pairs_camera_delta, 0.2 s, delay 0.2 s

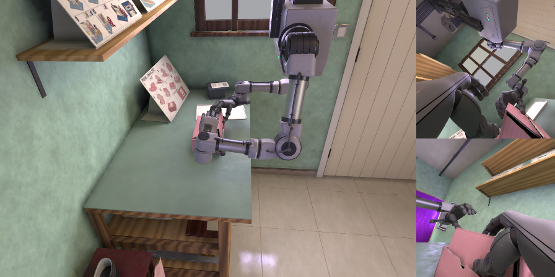R 62 -107 1412, -33 89 -33, -65 -46 -61, 49, tips 15 15 124, 23 79 125, 5 80 126, -14 79 122, -35 80 109. L 23 -66 1265, 3 -13 99, -21 97 13, 59, tips 15 -10 124, 24 -84 126, 5 -84 125, -14 -83 122, -36 -84 110. Base. Camera 1653, -4 -81 -58

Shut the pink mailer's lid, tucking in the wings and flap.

R: position x=+2 y=+1 z=+1 rotation rx=+0.2 ry=-0.6 rz=+0.7 grip=-1 thumb thumb_x=-2 thumb_y=-1 thumb_z=+0 index index_x=+0 index_y=-1 index_z=+0 middle middle_x=+0 middle_y=-1 middle_z=+0 ring ring_x=+0 ring_y=+0 ring_z=+0 little little_x=+0 little_y=+0 little_z=+0 | L: position x=-9 y=-24 z=+12 rotation rx=-7.7 ry=+6.7 rz=-11.1 grip=+1 thumb thumb_x=+0 thumb_y=+0 thumb_z=+0 index index_x=+0 index_y=+0 index_z=+0 middle middle_x=+0 middle_y=+0 middle_z=+0 ring ring_x=+0 ring_y=+0 ring_z=+0 little little_x=+0 little_y=+0 little_z=+0 | base forward=+0 left=+0 turn_left=+0.0
